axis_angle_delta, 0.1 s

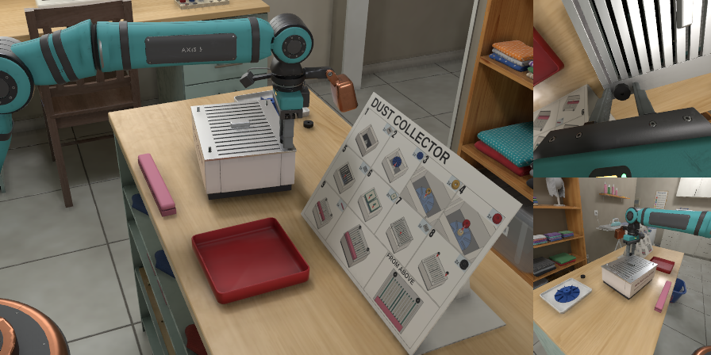R 723 -445 131, 0 1 -100, 61 79 1, 37. Camera -144 -1240 775, 60 59 -54, 70 -71 1

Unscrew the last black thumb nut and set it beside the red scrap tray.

position: 0.0 0.0 0.0; rotation: -0.03 0.00 -1.00 3.5
